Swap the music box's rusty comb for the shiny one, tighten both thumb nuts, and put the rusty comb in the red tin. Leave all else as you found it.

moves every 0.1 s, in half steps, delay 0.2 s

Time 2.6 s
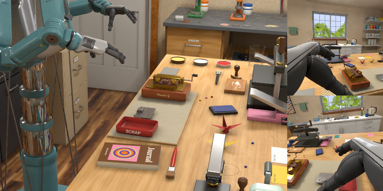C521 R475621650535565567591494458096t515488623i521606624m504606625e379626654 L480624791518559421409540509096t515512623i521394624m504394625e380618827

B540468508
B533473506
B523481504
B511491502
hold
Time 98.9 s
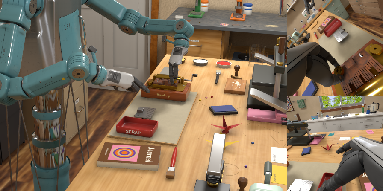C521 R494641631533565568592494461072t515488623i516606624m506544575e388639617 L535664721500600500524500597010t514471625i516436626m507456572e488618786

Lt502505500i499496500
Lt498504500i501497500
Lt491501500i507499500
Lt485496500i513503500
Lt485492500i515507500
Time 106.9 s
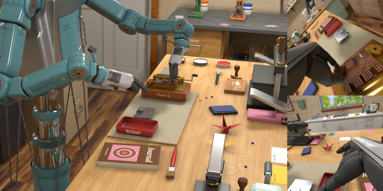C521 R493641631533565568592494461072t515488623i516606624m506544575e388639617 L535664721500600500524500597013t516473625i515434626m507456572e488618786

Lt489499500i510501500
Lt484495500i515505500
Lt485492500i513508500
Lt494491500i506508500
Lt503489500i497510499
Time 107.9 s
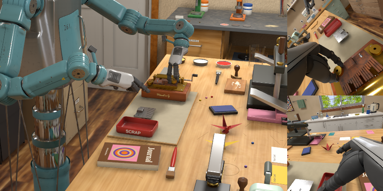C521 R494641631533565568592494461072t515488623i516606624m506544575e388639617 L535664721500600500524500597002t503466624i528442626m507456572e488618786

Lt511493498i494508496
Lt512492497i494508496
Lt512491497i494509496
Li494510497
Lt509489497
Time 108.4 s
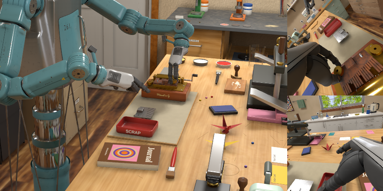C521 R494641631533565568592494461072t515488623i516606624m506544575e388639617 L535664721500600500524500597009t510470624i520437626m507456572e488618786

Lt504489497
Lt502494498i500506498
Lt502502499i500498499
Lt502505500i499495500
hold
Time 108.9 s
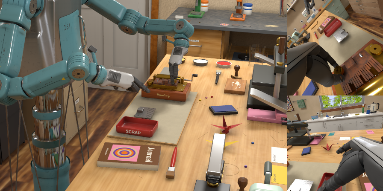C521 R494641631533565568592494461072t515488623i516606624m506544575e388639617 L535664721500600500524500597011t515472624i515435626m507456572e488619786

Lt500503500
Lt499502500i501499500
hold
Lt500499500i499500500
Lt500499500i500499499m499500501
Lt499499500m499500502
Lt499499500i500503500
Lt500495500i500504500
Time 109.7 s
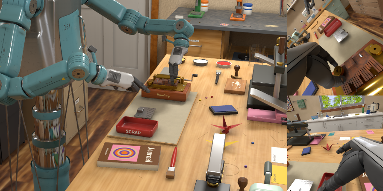C521 R493641631533565568592494461072t515488623i516606624m506544575e388639617 L535664721500600500524500597017t516476624i515431625m506456573e488618786

Lt500495500i500505500
Lt500495500i500506500
Lt499500500i500501500
Lt500496499i500504499m500500499
Lt500492498i501508497m500500497
Lt501492498
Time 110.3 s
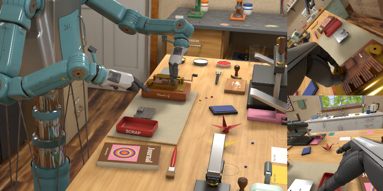C521 R493641631533565568592494461072t515488623i516606624m506544575e388639617 L535664721500600500524500597011t515472624i515436625m506456573e488618786

Lt500491498i501508498m500500497
Lm500500497
Lm500500497
Lt501492498m500500497
hold
Lm500500497
hold
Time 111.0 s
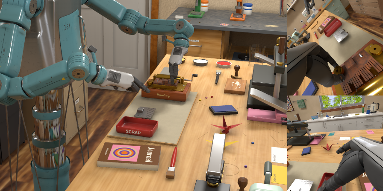C521 R493641631533565568592494461072t515488623i516606624m506544575e388639617 L535664721500600500524500597010t515471624i515436625m506456567e488618786

Lm500500497
hold
Lm500499498
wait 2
Lt500494499i501506499m500500501
Lt500503500i500497500m500501502
Lt500505500i501495500m500501503
Lt495504500i505497500m500500503
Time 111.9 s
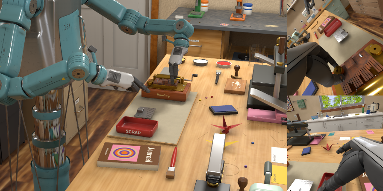C521 R493641631533565568592494461072t515488623i516606624m506544575e388639617 L535664721500600500524500597011t515472624i515435626m506455564e488618786

Lt489499500i511500500m500500503
Lt485495500i514505500
Lt487493500i511507500m500500502
Lt495492500i504508500
Lt503490499i497509498
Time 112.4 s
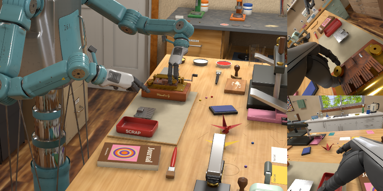C521 R493641631533565568592494461072t515488623i516606624m506544575e388639617 L535664721500600500524500597012t502472625i528435626m506456568e488618786

Lt508489499i494510497m500500501
Lt508494500i495507498
Lt508495500
Lt509496499i496506498m500500501
Lt509495499i495505498
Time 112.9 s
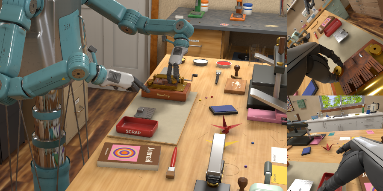C521 R493641631533565568592494461072t515488623i516606624m506544575e388639617 L535664721500600500524500597002t502465625i528441625m506456570e488618786

Lt510495498i494505497
Lt510494498i493506497
Lt511493498i494506498
Lt510492498i495507498
Li496508498
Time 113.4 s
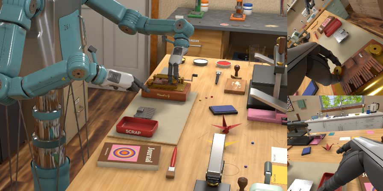C521 R493641631533565568592494461072t515488623i516606624m506544575e388639617 L535664721500600500524500597008t508470624i521437625m506456570e488618786

Lt504501500i497499500
Lt502503500i498497500
Lt502505499i500495499
Lt498503499i503497499
Lt491500500i508499500
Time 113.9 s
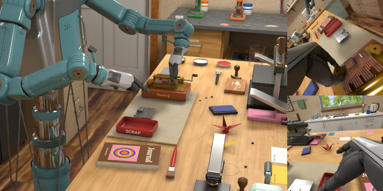C521 R493641631533565568592494461072t515488623i516606624m506544575e388639617 L535664721500600500524500597013t515473625i515434626m506456570e488618786

Lt486496500i513504500
Lt486493500i513507500
Lt492492500i507507500
Lt500491499i500508499
Lt506490499i495510498
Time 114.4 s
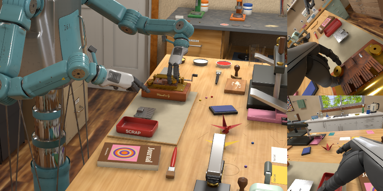C521 R493641631533565568592494461072t515488623i516606624m506544575e388639617 L535664721500600500524500597010t500471624i530436625m506456570e488618786

Lt508491499i494510498
Lt508495500i495506498
Lt509496500
Lt509496499i495505497
Lt510495499i495505498
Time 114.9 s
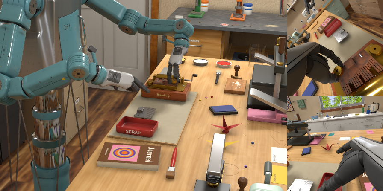C521 R493641631533565568592494461072t515488623i516606624m506544575e388639617 L535664721500600500524500597002t502466624i527441625m506456570e488618786

Lt510494498i494506497
Lt511494498i494506498
Lt510493498i494507498
Lt509492498
Lt507491498
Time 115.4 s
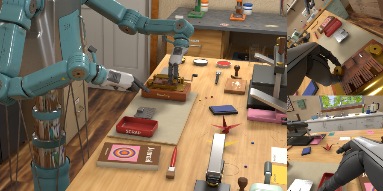C521 R494641631533565568592494461072t515488623i516606624m506544575e388639617 L535664721500600500524500597009t510470624i520437626m506456570e488618786

Lt503502500i498498500
Lt502505500i499495500
Lt500504500i500496500
Lt494502500i505498500
Lt488498500i511502500
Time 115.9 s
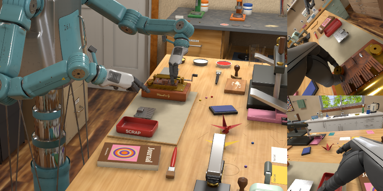C521 R493641631533565568592494461072t515488623i516606624m506544575e388639617 L535664721500600500524500597015t515474625i516433626m506456570e488618786

Lt485494500i514506500
Lt489492499i510507499
Lt497491499i503508499
Lt505490499i497509498
Lt508490499i495510498
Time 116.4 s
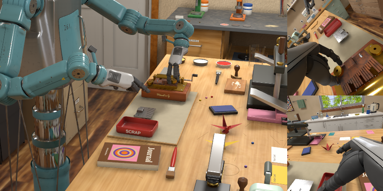C521 R493641631533565568592494461072t515488623i516606624m506544575e388639617 L535664721500600500524500597007t499469624i531438625m506456570e488618786

Lt508494500i495507499
Lt508495500i495506498
Lt509496499
Lt510495499i495506497
Lt511495498i494505497
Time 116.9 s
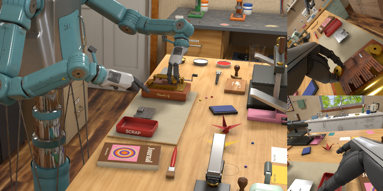C521 R493641631533565568592494461072t515488623i516606624m506544575e388639617 L535664721500600500524500597003t502466625i527440626m506456570e488618786

Lt511494498i493506497
Lt511493498i494507498
Lt510492498i495508498
hold
Lt503501500i497499500
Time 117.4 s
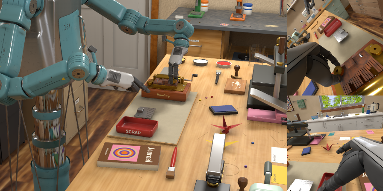C521 R493641631533565568592494461072t515488623i516606624m506544575e388639617 L535664721500600500524500597010t511471625i519436626m506456570e488618786

Lt502504500i499496500
Lt501504499i500495499
Lt497503499i504497499
Lt490500500i509500500
Lt485495500i513505500
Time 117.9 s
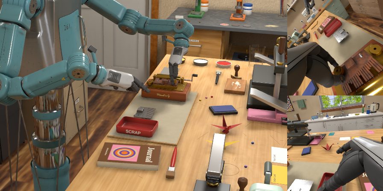C521 R493641631533565568592494461072t515488623i516606624m506544575e388639617 L535664721500600500524500597016t515475624i516432625m506456570e488618786

Lt486492500i512507500
Lt494492500i506508500
Lt502491500i499508499
Lt507490499i494510498
Lt509493500
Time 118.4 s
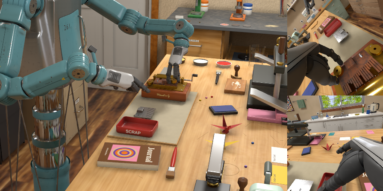C521 R493641631533565568592494461072t515488623i516606624m506544575e388639617 L535664721500600500524500597005t499468624i531439625m506456570e488618786

hold
Lt508495499i496506498
Lt509495499i495505498
Lt510495498i494505497
Lt511494498i494506497
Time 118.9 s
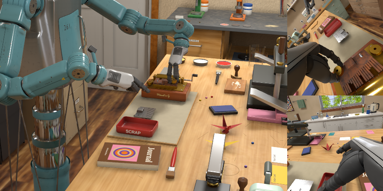C521 R493641631533565568592494461072t515488623i516606624m506544575e388639617 L535664721500600500524500597003t503466625i527440626m506456570e488618786

Lt511493498i494506497
Lt510492498i494507498
Lt509491498i495508498
Lt504500500i496500500
Lt502503500i498498500
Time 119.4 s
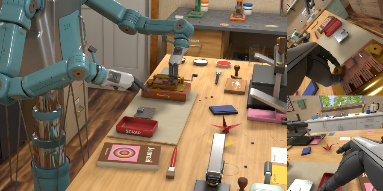C521 R494641631533565568592494461072t515488623i516606624m506544575e388639617 L535664721500600500524500597010t512471625i518436626m506456570e488618786

Lt502505499i500496499
Lt499503499i502497499
Lt493501500i507499500
Lt487497500i512503500
Lt486493500i514506500
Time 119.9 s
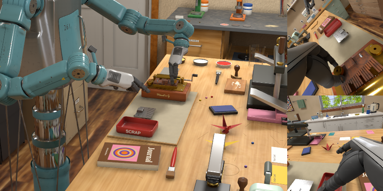C521 R493641631533565568592494461072t515488623i516606624m506544575e388639617 L535664721500600500524500597016t514475624i517432625m506456570e488618786

Lt491492500i509507500
Lt499491500i502508500
Lt505490499i496509498
Lt508490499i494510498
Lt508494499i495506498
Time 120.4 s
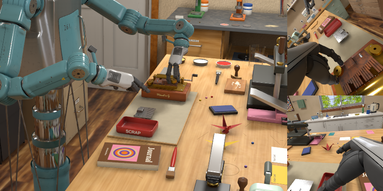C521 R493641631533565568592494461072t515488623i516606624m506544575e388639617 L535664721500600500524500597003t500466625i530441625m506456570e488618786

Lt508495499
Lt508495499i495505497
Lt509495499i494505498
Lt510495499i493505498
Lt511494498i494506497
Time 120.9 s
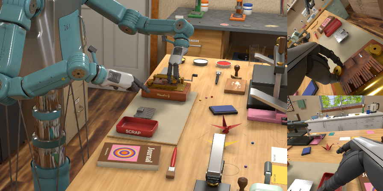C521 R493641631533565568592494461072t515488623i516606624m506544575e388639617 L535664721500600500524500597004t503467624i526440625m506456570e488618786

Lt511493497i495507497
Lt510491497i495508497
hold
Lt503501500i497499500
Lt501504500i499496500
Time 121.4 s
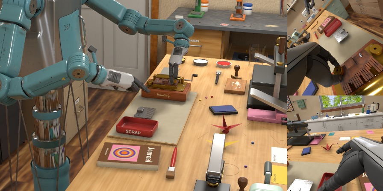C521 R494641631533565568592494461072t515488623i516606624m506544575e388639617 L535664721500600500524500597010t513471624i516436625m506456570e488618786

Lt500504500i501496500
Lt495502500i505497500
Lt489499500i511501500
Lt486495500i514505500
Lt488493500i512507500
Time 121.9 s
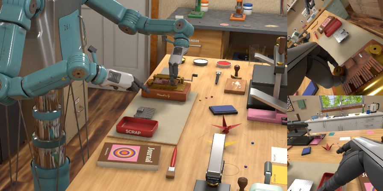C521 R493641631533565568592494461072t515488623i516606624m506544575e388639617 L535664721500600500524500597016t512475624i518432625m506456570e488618786

Lt495492500i504508500
Lt503490500i497509499
Lt508489499i494510498
Lt509494500i495507498
Lt508495499i496506498
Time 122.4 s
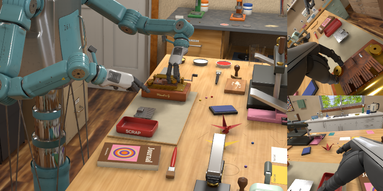C521 R493641631533565568592494461072t515488623i516606624m506544575e388639617 L535664721500600500524500597002t501465625i529441625m506456570e488618786

Lt508495499i495506498
Lt509495498i495505497
Lt510495498i494505497
Lt511494498i494506497
Lt511493498i494507497
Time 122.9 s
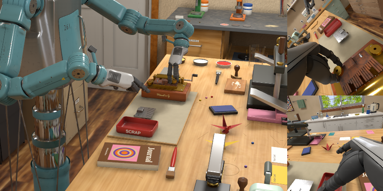C521 R493641631533565568592494461072t515488623i516606624m506544575e388639617 L535664721500600500524500597005t504468624i525439626m506456570e488619786

Lt510492498i494508498
Lt509491498
Lt504500500i497500500
Lt502503500i499497500
Lt501504499i500496499
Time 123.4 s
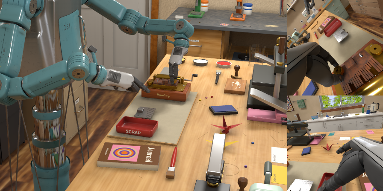C521 R494641631533565568592494461072t515488623i516606624m506544575e388639617 L535664721500600500524500597010t514471625i515436626m506456570e488618786

Lt498503499i503497499
Lt491500500i508499500
Lt486496500i513503500
Lt486493500i513507500
Lt492492500i507507500
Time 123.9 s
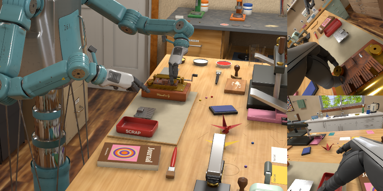C521 R493641631533565568592494461072t515488623i516606624m506544575e388639617 L535664721500600500524500597016t509475624i521432625m506456570e488618786

Lt500491500i500508499
Lt506490499i495510498
Lt508491499i495510498
Lt508495500i496506499
Lt509495500i496506498
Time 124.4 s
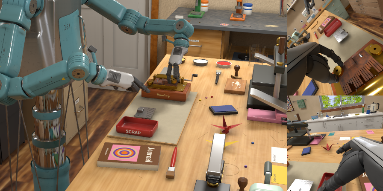C521 R493641631533565568592494461072t515488623i516606624m506544575e388639617 L535664721500600500524500597001t501465624i529441625m506456570e488618786

Lt509495499i495505497
Lt510495498i494505497
Lt511495498i494505497
Lt511494498i494506498
Lt511493498i494507498
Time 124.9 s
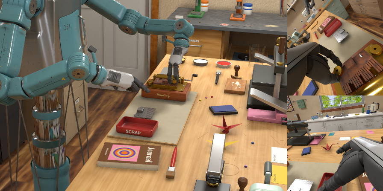C521 R493641631533565568592494461072t515488623i516606624m506544575e388639617 L535664721500600500524500597006t505468624i524438625m506456570e488618786

Lt510492498i495508498
hold
Lt503502500i498498500
Lt501505500i499495500
Lt500504500i501496500
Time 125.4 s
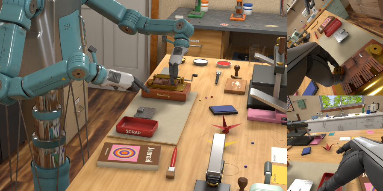C521 R494641631533565568592494461072t515488623i516606624m506544575e388639617 L535664721500600500524500597011t514471625i516436626m506456570e488618786

Lt494502500i506498500
Lt488498500i511502500
Lt485494500i513506500
Lt489492499i510507499
Lt497491499i503508499
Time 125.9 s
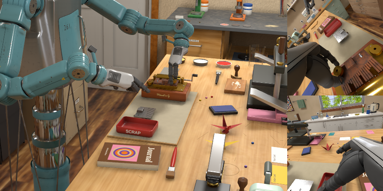C521 R493641631533565568592494461072t515488623i516606624m506544575e388639617 L535664721500600500524500597015t506475625i524433626m506456570e488618786

Lt504490499i497509498
Lt508490499i495510498
Lt508494500i495507499
Lt508495500
Lt508495500i495506498
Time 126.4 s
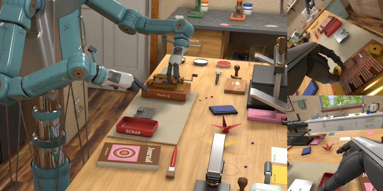C521 R493641631533565568592494461072t515488623i516606624m506544575e388639617 L535664721500600500524500597001t502465624i529441625m506456570e488618786

Lt509495499i495505497
Lt510495498i494505497
Lt512494498i494506497
Lt511493498i494507498
Lt511492498i495508498
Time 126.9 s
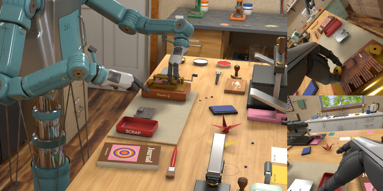C521 R493641631533565568592494461072t515488623i516606624m506544575e388639617 L535664721500600500524500597007t506469624i523438626m506456570e488618786

Li496508497
Lt504501499i497499499
Lt502504499i499496499
Lt501504500i500496500
Lt497503500i504497500
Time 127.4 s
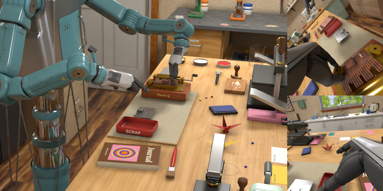C521 R494641631533565568592494461072t515488623i516606624m506544575e388639617 L535664721500600500524500597012t514472624i515435625m506456571e488618786

Lt490499500i509500500
Lt485495500i513505500
Lt486493500i512507500
Lt493492500i506508500
Lt502491500i499508499
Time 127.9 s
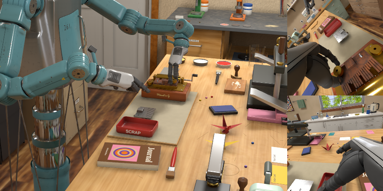C521 R493641631533565568592494461072t515488623i516606624m506544575e388639617 L535664721500600500524500597013t503473625i527434625m506456570e488618786

Lt508490499i495510498
Lt509493499i495507498
hold
Lt508495499i496506498
Lt509495499i495505498
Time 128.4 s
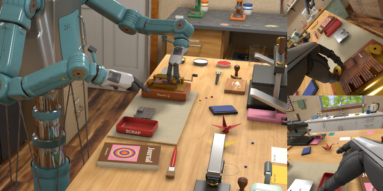C521 R493641631533565568592494461072t515488623i516606624m506544575e388639617 L535664721500600500524500597002t502465624i528441625m506456570e488618786

Lt510495499i494505498
Lt511495498i494505497
Lt511494498i494506497
Lt511492498i494507498
Li495508498
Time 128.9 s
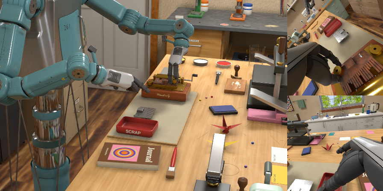C521 R493641631533565568592494461072t515488623i516606624m506544575e388639617 L535664721500600500524500597008t507470624i522437626m506456570e488618786

Lt505500500i496500500
Lt502502500i498498500
Lt502504499i500496499
Lt499503499i502497499
Lt493501500i507499500
